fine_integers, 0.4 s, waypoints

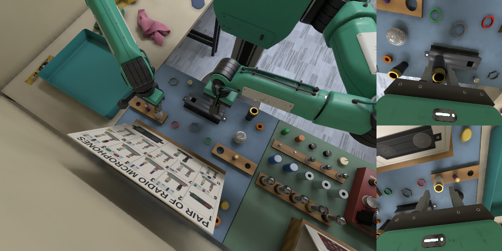R 598 -163 134, 1 -1 -100, 0 -100 1, 50. L 456 53 113, 0 0 -100, 0 -100 0, 32. Base. Camera 766 139 745, -26 -21 -94, -53 84 -4
59783,-16266,13395,31348,-8,125,4989,45622,5346,11323,-31366,-53,-29,3155,0,0,0

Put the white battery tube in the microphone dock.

59590,-16164,9122,31311,-188,74,4989,44515,5391,10307,-31353,197,-9,2154,-11,46,0
